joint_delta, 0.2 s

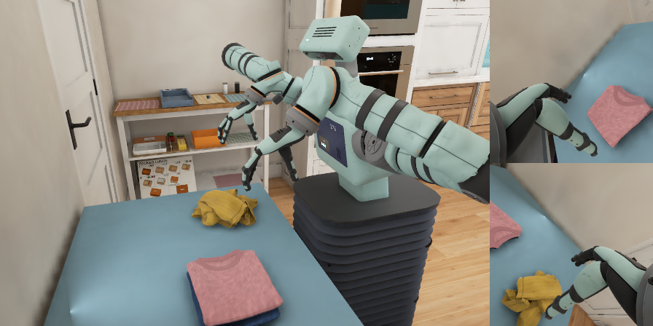R joints 126 52 -76 129 -131 110 -111, 405 -22 276, 0 -1 -100, 100 0 0, 81, tips 13 -10 103, 18 89 104, 3 90 105. L joints 37 101 11 129 124 -102 82, 422 323 302, 0 -1 -100, -100 0 0, 81, tips 13 10 103, 18 -89 104, 3 -89 105. Torso joints 178. Base. Camera 616 887 588, -22 -90 -39, -97 25 -2

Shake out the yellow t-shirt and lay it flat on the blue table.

R498504501503500499500500 L508506491502500506501500 B501503500
